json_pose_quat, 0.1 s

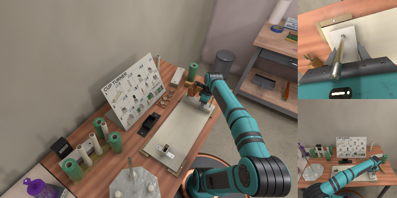R 181 -360 46, 1 0 -100, 30 95 0, 56. Base. Camera 300 451 948, 19 -63 -76, -95 -31 2
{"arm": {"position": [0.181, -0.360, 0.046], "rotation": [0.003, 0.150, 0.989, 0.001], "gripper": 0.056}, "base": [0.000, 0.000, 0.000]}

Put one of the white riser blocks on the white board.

{"arm": {"position": [0.181, -0.360, 0.044], "rotation": [-0.002, 0.150, 0.989, 0.002], "gripper": 0.068}}
